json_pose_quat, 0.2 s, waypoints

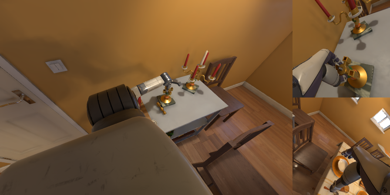R 488 -390 1321, 0 0 -100, 100 0 0, 96, tips 15 -12 123, 21 106 124, 4 106 125, -13 107 122, -28 104 102. L 518 586 940, 3 -1 -100, -75 -66 -1, 18, tips 14 -24 124, 15 -69 125, 7 -45 62, -10 -43 56, -22 -42 50. Base. Head 66 50. Camera 82 71 1600, 26 59 -77, 92 -40 0
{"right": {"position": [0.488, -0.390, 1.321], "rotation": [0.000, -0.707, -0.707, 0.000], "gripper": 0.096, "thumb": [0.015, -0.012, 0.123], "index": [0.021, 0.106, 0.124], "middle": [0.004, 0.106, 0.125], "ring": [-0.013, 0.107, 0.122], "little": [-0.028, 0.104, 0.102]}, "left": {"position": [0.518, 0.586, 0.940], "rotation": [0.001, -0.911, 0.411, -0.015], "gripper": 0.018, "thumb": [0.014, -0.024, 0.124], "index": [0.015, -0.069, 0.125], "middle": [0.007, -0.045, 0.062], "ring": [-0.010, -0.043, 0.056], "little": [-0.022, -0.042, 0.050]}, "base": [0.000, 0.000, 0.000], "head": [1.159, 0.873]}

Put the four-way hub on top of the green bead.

{"right": {"position": [0.488, -0.391, 1.321]}, "left": {"position": [0.517, 0.585, 0.940], "gripper": 0.003, "thumb": [0.015, -0.029, 0.123], "index": [0.016, -0.064, 0.124]}, "head": [1.157, 0.872]}
